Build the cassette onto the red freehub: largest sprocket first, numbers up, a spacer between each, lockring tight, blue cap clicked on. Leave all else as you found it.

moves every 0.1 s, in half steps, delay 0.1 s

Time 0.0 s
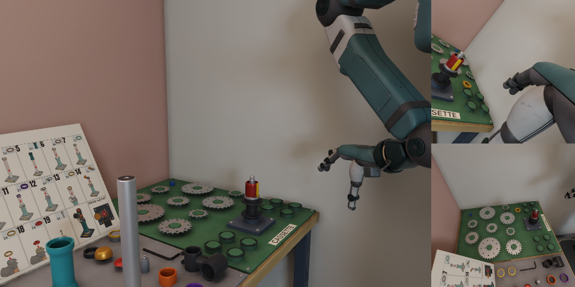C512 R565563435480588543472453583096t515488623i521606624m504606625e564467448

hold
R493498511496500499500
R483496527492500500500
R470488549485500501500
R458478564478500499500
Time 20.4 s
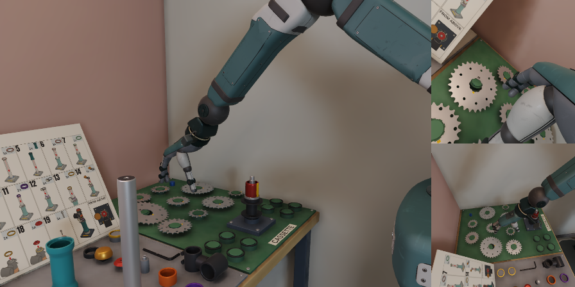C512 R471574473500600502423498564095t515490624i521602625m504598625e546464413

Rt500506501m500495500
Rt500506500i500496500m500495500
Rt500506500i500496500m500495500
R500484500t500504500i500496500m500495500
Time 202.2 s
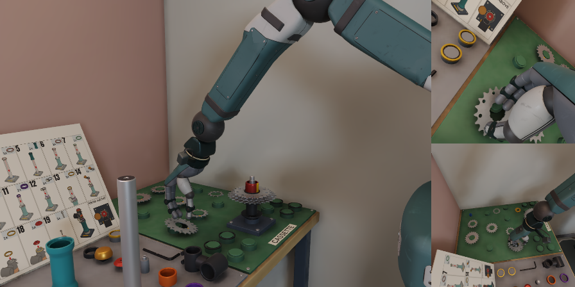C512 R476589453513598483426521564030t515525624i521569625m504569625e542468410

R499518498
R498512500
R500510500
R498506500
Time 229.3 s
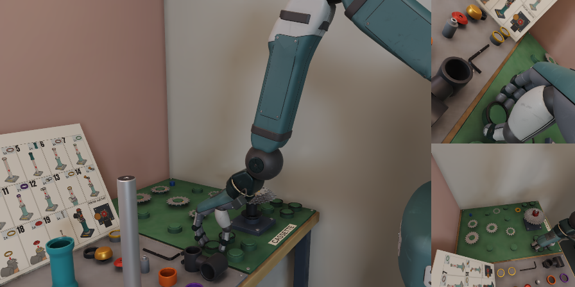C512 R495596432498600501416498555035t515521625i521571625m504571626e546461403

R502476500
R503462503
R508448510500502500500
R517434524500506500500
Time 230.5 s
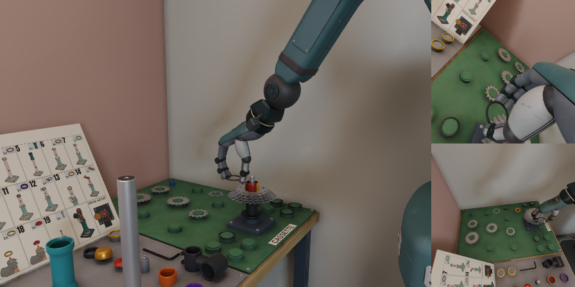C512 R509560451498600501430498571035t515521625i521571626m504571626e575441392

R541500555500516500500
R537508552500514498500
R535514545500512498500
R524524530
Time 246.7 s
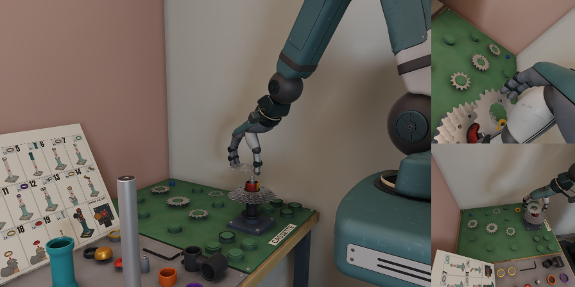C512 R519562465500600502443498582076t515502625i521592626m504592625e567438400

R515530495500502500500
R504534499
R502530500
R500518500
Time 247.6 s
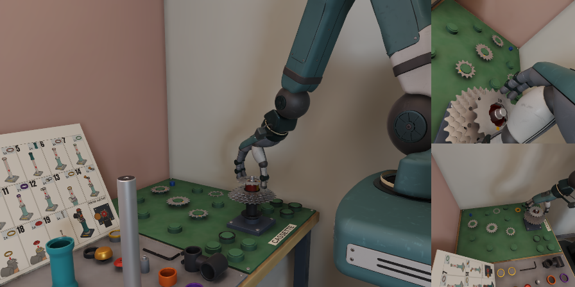C512 R520568465500600502444498582076t515502625i521592626m504592625e564440406

R500508500
R500508500
hold
hold
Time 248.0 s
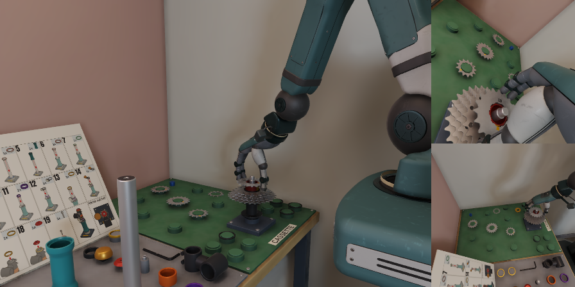C512 R520570465500600502444498583075t515502624i521592626m504592625e563440407

hold
R500500500500502502500
hold
hold
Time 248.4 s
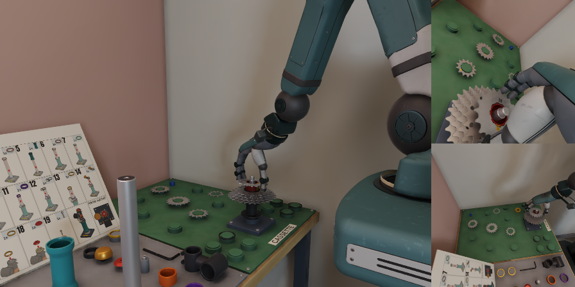C512 R520570465499600502444498583075t515502624i521592626m504592625e563440407

hold
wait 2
R500500500498502501500
hold
hold
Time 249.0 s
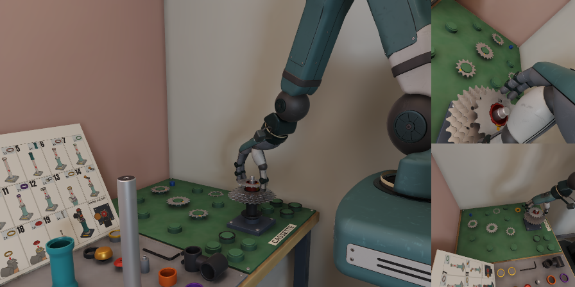C512 R520570465499600501445498584075t515502624i521592626m504592625e563441407

hold
R500502500
R500504500
R500506500
R500508500
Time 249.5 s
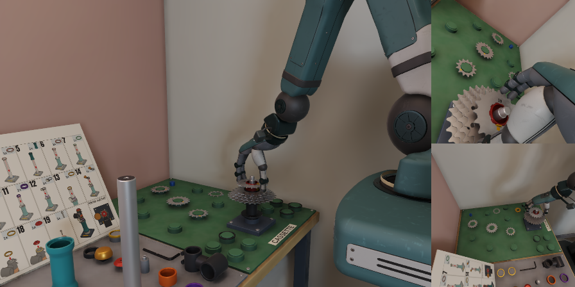C512 R520571465499600501445498584075t515502624i521592626m504592625e562441408

R500510500500500500500
R500510500
R500506500
Rt501503500i501499500m499498500
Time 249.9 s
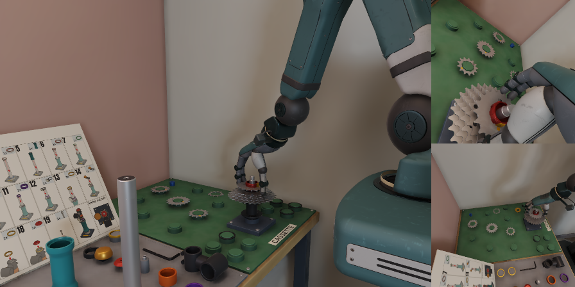C512 R520573465499600501445498584075t515502624i521592626m504592625e561442410

R500500500t500501500i500499500m500499500
Rt500499500i500501500m500501500
Rt500497500i500504500m501503500
Rt500495500i500506500m500505500
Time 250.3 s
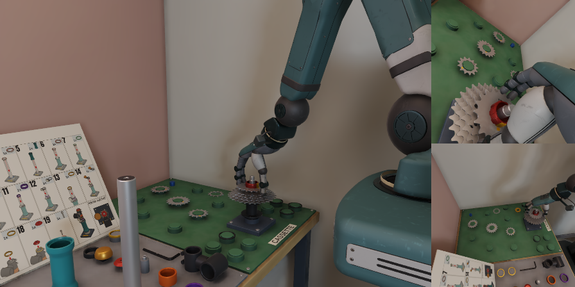C512 R520573465499600501445498584078t515500624i521593626m504593625e561442410

Rt500495500i500504500m500506500
Rm500504500
hold
Ri500501500
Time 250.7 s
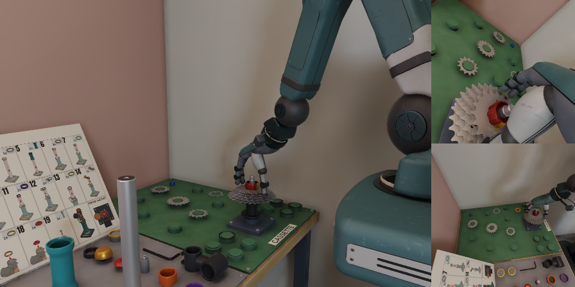C512 R520573465499600501445498584089t515495624i522599626m504599625e561442410

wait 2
R500482500t500512500i500489500m500488500
R498462500
R494442490500496500500t500511500i500490500m500488500
R483434478500492500500t500511500i500490500m500488500
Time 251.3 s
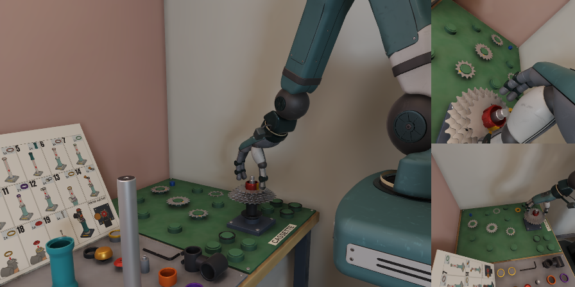C512 R519566464498600501444498583066t515506624i522588626m504587625e565439403

R462454450500482500500t500510500i500489500m500495500
R443482425500474500500t500504500i500496500m500495500
R433502415500470500500t500503500i500496500m500497500
R435516415500470500500t500501500m500499500
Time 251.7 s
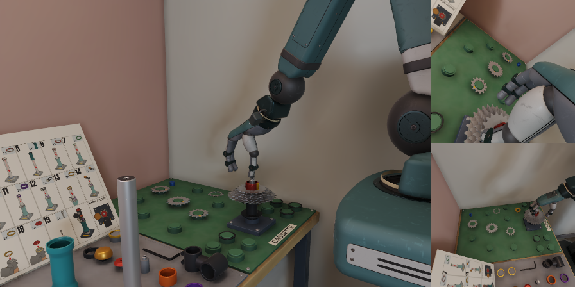C512 R509560451499600502431498573051t515514625i521580626m504579626e568437394

R453550438500478500500t500509499i499492499m500497499
R473586465498488500500t500503499i500496499
R489604487t499500500i500501500m500499500
R498600500t500497500
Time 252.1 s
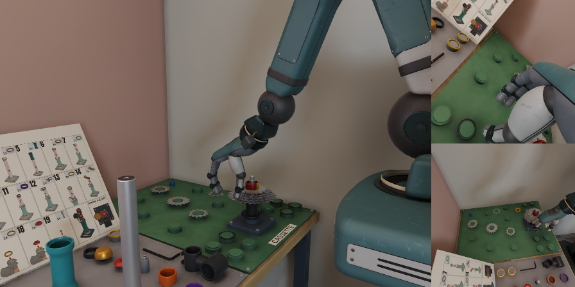C512 R503575443499600501424499565043t515518624i521575625m504577625e554442404

R502578500500502502500
R504552501t500499500
R502526500
R501508502
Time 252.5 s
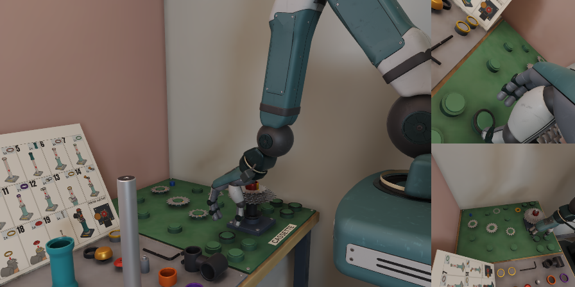C512 R503587443499600501425498566046t515516624i521577626m504578625e544449413

hold
R500500500500500500500
R500500500
hold
R500502500
R500516502
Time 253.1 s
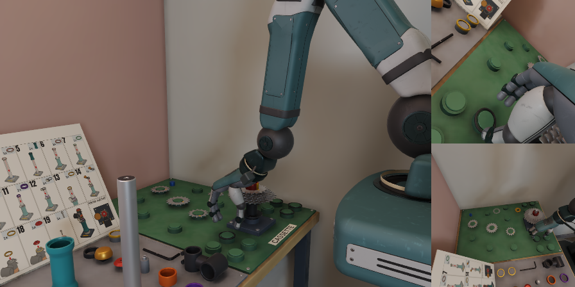C512 R503587443499600501425498566046t515516624i521577626m504578625e543450413

R500530502
R500532502
R500528500
R500522500
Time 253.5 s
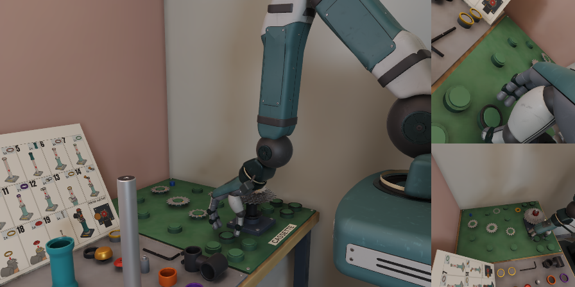C512 R503594444499600501425498566046t515516624i521577626m504578625e538454418

R500518500
R500510502
R500504500
hold
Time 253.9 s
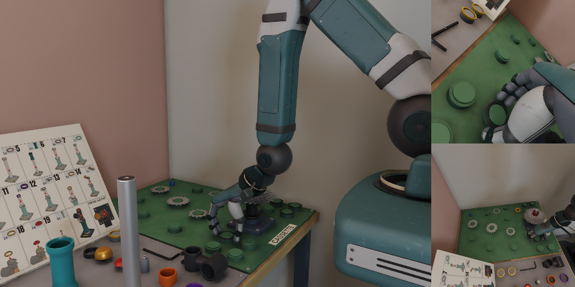C512 R503596444499600501425498566046t515516624i521577626m504578625e536457420

hold
Rt500505500i500494500m500495500
hold
Ri500494500m500495500
Rt500504500i500494500m500495500
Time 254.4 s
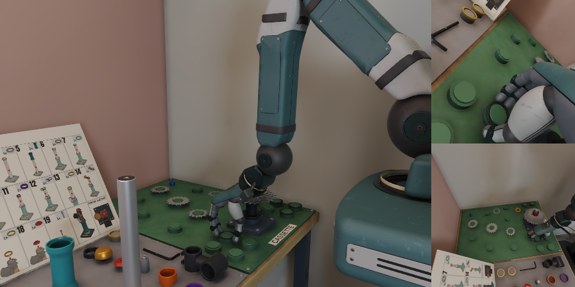C512 R503596444499600501425498566038t515520624i521572626m504573625e536457420

Rt500499500i500499500m500495500
Ri500498499m500499500
Rt500505499i500496499
hold
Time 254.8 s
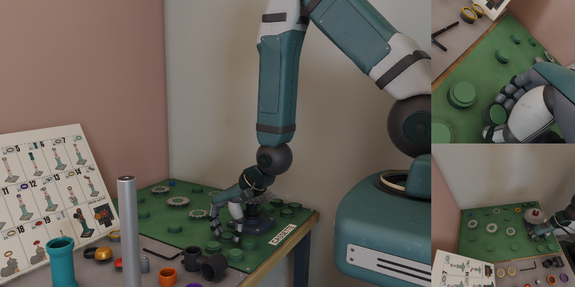C512 R503596444499600501425498566037t515518624i521570625m504571626e536457420

hold
hold
R500488500t501504500
R500472500
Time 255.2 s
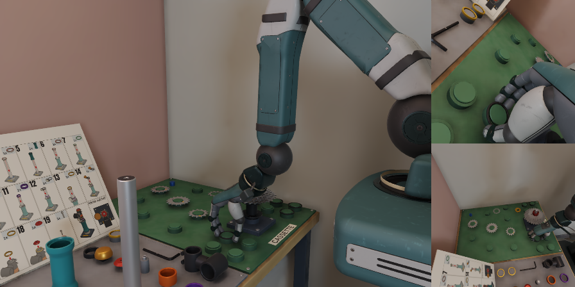C512 R503595444499600501425498566036t515520624i522570626m504572626e537456419

R500454500
R499440498
R497418495500498500500
R495402495
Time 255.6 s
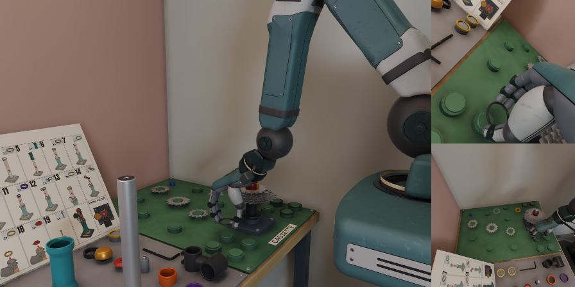C512 R503583443498600501424498565036t515520624i522570626m504572626e547446410

R497392495500498500500
R500396498
R512422517500506500500
R526454537500514500500t501505499m500498499
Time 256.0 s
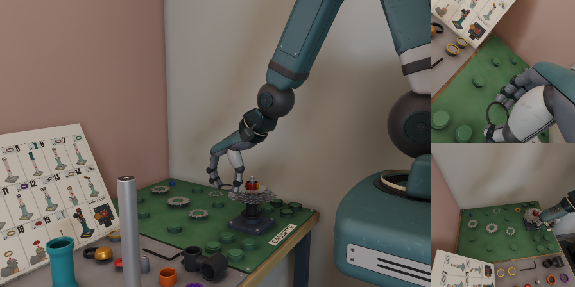C512 R503562444498600502425498566036t515520624i522570626m504572626e566437394

R537480552498518500500t501506499i499496499m500497499
R542494557500520498500
R546500558500520498500t500506499i499495499
R546504558500520500500
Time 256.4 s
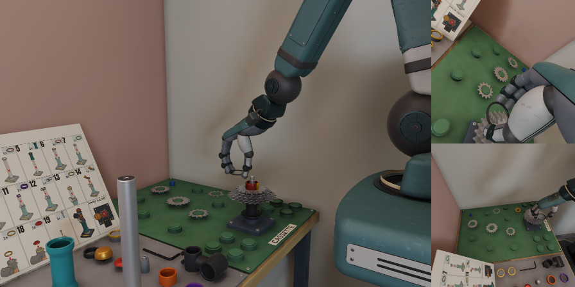C512 R511559455499600501435498576036t515520624i521570625m504571625e569437395

R545508555500518500500
R540512550500516500500
R527522533500510500500
R514530518502504500500
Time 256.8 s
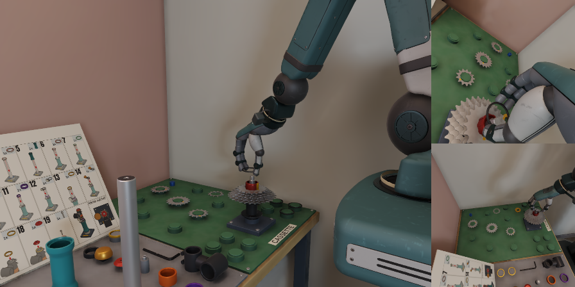C512 R519562464499600501444499583035t515520624i521570625m504571625e567438400

R506534508
R503532503500500500500
R502520500
R502506500500500500500
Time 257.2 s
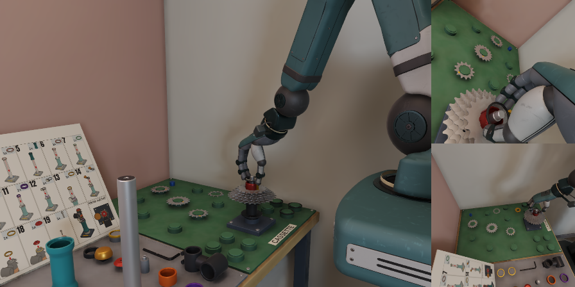C512 R520568465499600501445498583035t515520624i521570625m504571625e564440406

hold
hold
hold
R498502500
hold
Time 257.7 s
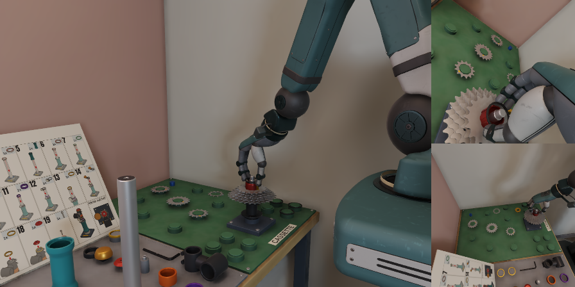C512 R520568465499600501445498583035t515520624i521570625m504571625e564440406

R498502501
hold
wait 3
R500502500
R500504500498502500500t499506500i500496500
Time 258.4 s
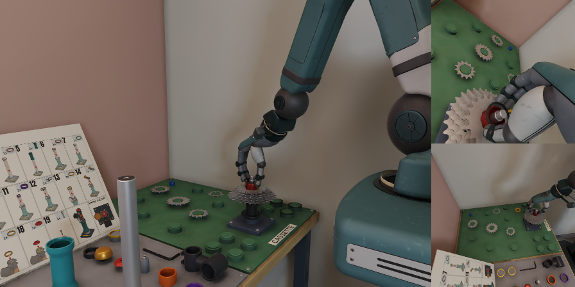C512 R519569465499600501444498583035t515520624i521570625m504571625e563440406

R500506500
R500508500
R500508500
R500508500
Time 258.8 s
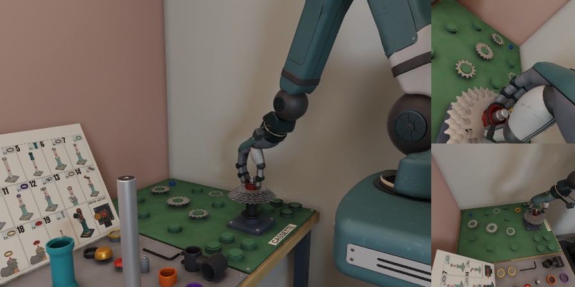C512 R519570465499600500445499584036t514519625i521569626m504571625e562441408

R500508500
R500508500
hold
Rt500505499i500497499m500499500
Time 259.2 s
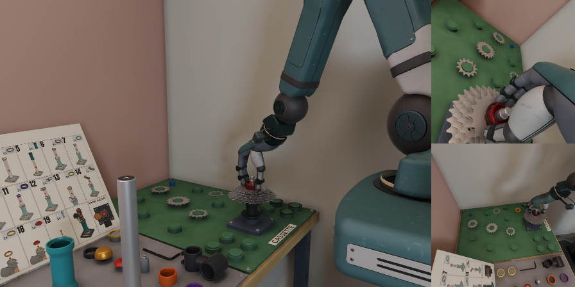C512 R519571465499600500445499584036t514520625i521569626m504571625e562441409

Rt500502500i500499500
Rt500499500i500501500m500501500
Rt500497500i500504500m500503500
Rt500495500i500506500m500505500
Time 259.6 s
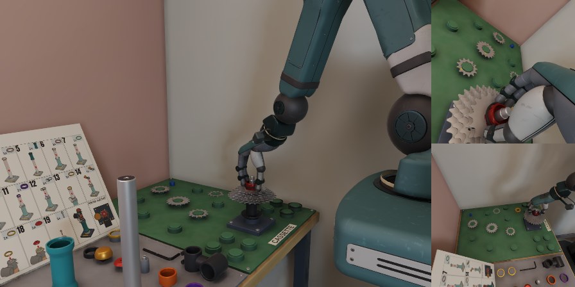C512 R519571465499600500445499584037t514519625i521570626m504571625e562441409

Rt501491500i500512500m500508500
Rt501492499i500512499
Rt501494499i500509499
Rt501497499i500504499
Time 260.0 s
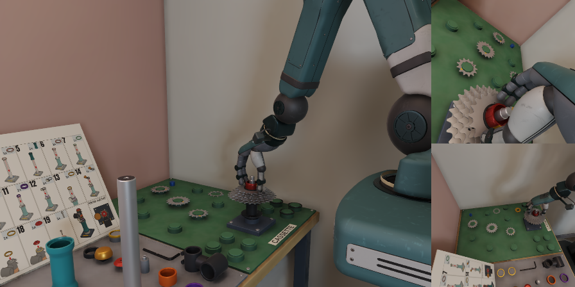C512 R519572465499600500445499584055t515511624i521582625m504579625e562441409

Ri500498500
Rt500504500i500498500
Rt500509500i500496500m500498500
hold
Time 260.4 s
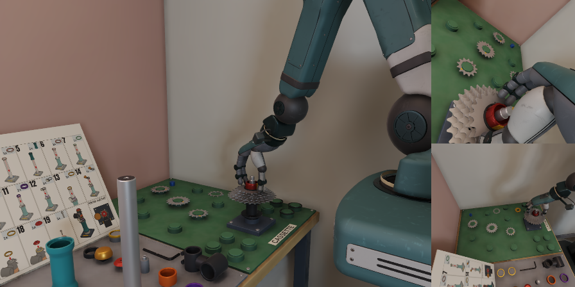C512 R519572465499600501445499584053t515512624i521582625m504579625e562441409

Ri500497500
Ri500498500
Rm500501500
Rt500499500
R500498500
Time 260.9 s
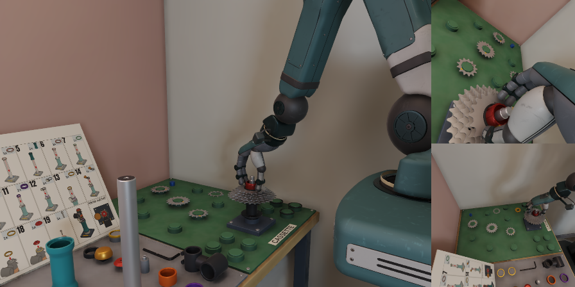C512 R519572465499600500445499584046t515518624i521579625m504578625e562441409

R500486500t500494501i500504501m500505500
R498468500t500487501i500511501m500511500
R493448504502500500500t500483500i500514500m500515500
R483440512503498503500i500511500
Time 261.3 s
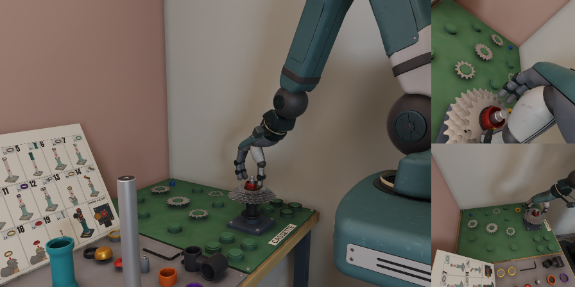C512 R519565465499600501445498583068t515506625i521589626m504589625e565439403

R456458531505494503500
R431484550507492504500t500497500i500502500
R419506557507492506500
R418520555509492506500
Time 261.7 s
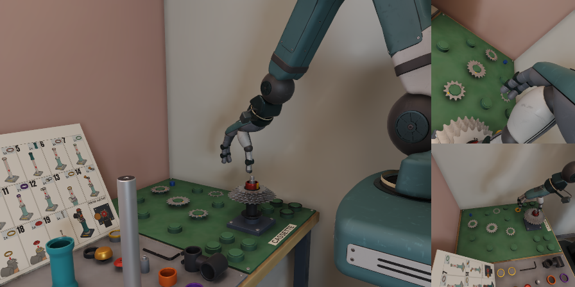C512 R506561475496600505441493580081t515499624i521594626m504594625e561441407

R422534552507492506500
R425546550505494505500
R425552548505494505500
R428554547505494503500
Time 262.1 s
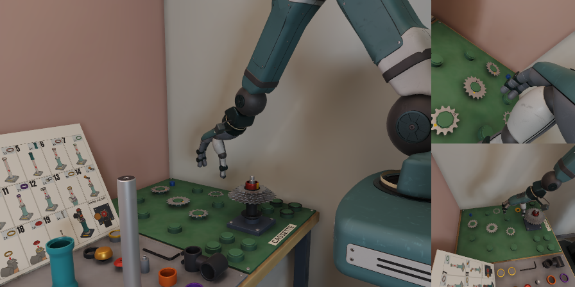C512 R490569486493599509437489577081t515499624i521594626m504594625e549450420

R428554545505494503500
R428556545505496505500
R430552545505496505500
R437548543
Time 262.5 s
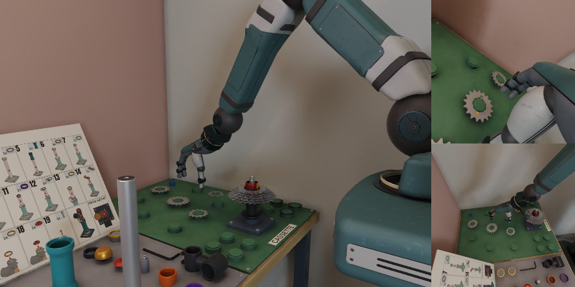C512 R475580496490599511435485574081t515499624i521594626m504594625e538463430

R452538532503498503500
R466526521503498503500
R483514510
hold
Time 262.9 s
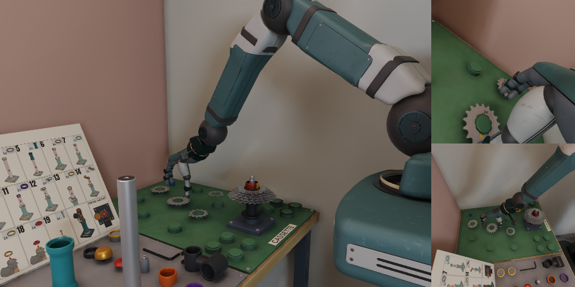C512 R467586501489599513434483573081t515499624i521594626m504594625e532471434

hold
hold
R498514501
R498528501
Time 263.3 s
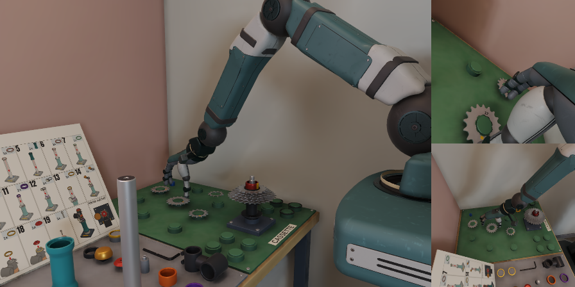C512 R467587501488598513434483573081t515499624i521594626m504594625e532472435

R498532501
R500528500
R500520502
R497514503
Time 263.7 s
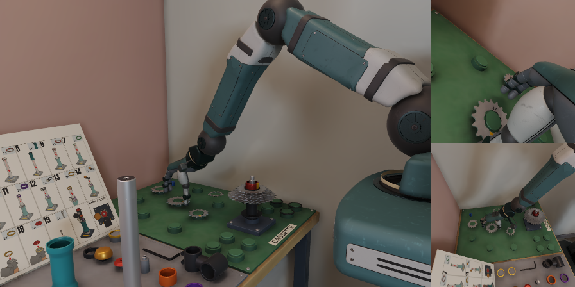C512 R467593501488599513434483573081t515499624i521594626m504594625e530476437

R494506507
R496502507
R501500506
R503500505
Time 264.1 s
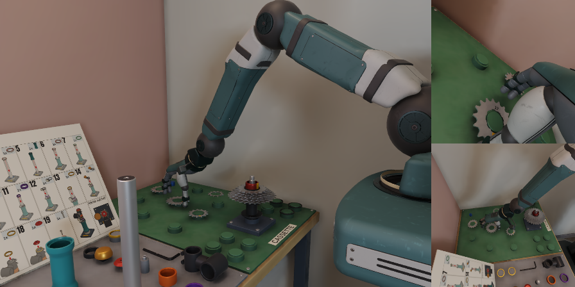C512 R466594503489598513434483573081t515498624i521594626m504594625e530477437

hold
R501500502
Rt500501500
hold
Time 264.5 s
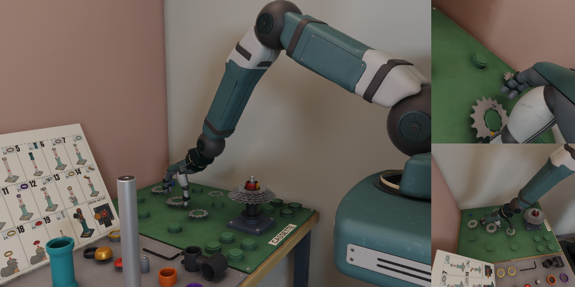C512 R466594503489598513434483573082t515498624i521594626m504594625e530478437

Rt499502500
hold
hold
hold
R501500502t500503500
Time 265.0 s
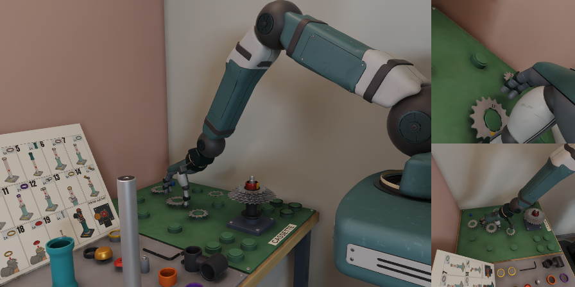C512 R467594503489598513434483573082t515498624i521594626m504594625e530478437

R504502499497500497500
R506504493492500492500t500503501
R501510496485500486500
R496512499481500483500t500499500
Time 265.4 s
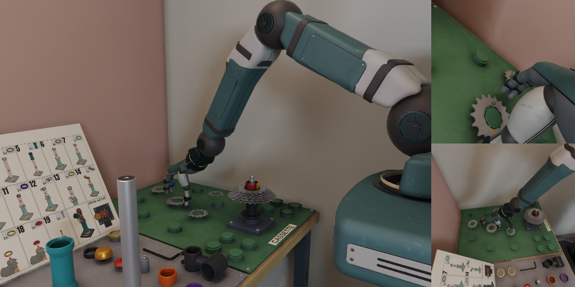C512 R467595502492599509434488574079t515500625i521594626m504594625e530478438

R496508501486500489500
hold
Rt500499500
hold
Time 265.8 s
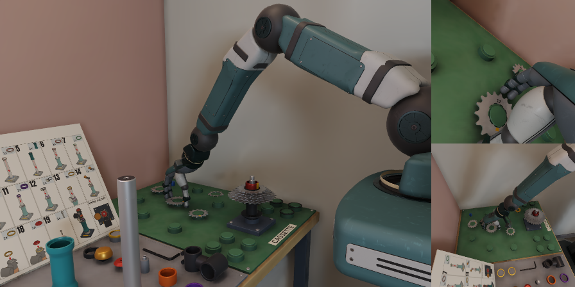C512 R467596502499600501433499575080t515499624i521594626m504594625e529479438

Rt500505500i500496500m500495500
Rt500505500
Rm500495500
Rt500504500i500497500m500495500
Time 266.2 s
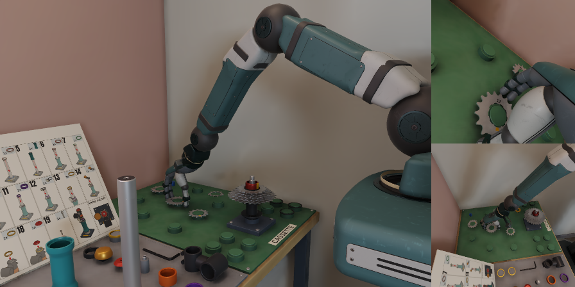C512 R467596502499600501433498574072t515503624i521591626m504590625e529479438

Rt500505500i500497500m500495500
Rt500499500i500496500m500495500
Rt500499500i500497500m501500500
Ri500496500m500501500
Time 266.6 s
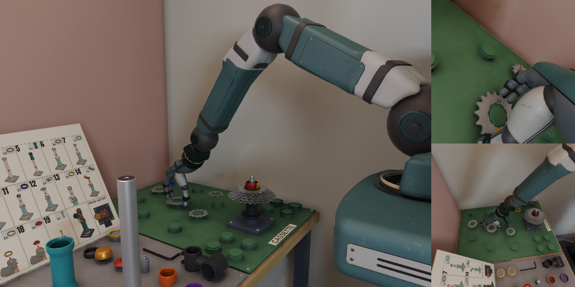C512 R467596502499600501433498574069t515503624i521587626m504587625e529479438

Ri500496500
Rt500503500i500500499m500499500
Rt500507501i500499500m500497500
Rt500507500
Ri500496500m500497500
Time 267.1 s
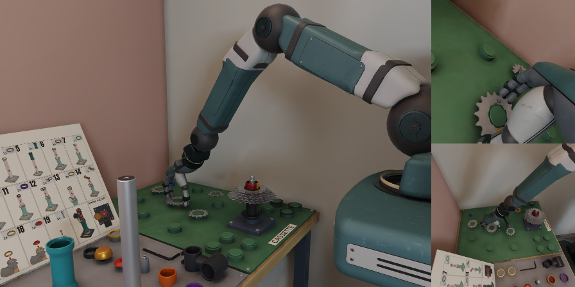C512 R467596502499600501433498574068t515505625i521587625m504587625e529479438

hold
hold
hold
R500488500
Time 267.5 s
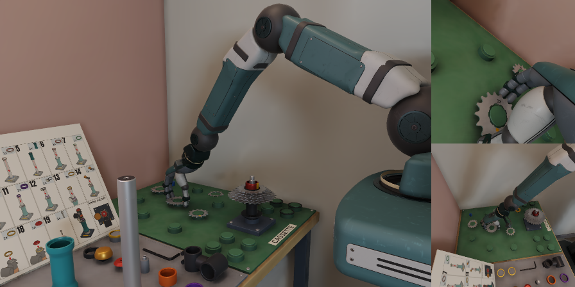C512 R467596502499600501433499574067t515504624i521586625m504586625e529479438

R502476500
R507460496
R517446488
R539440472500502500500
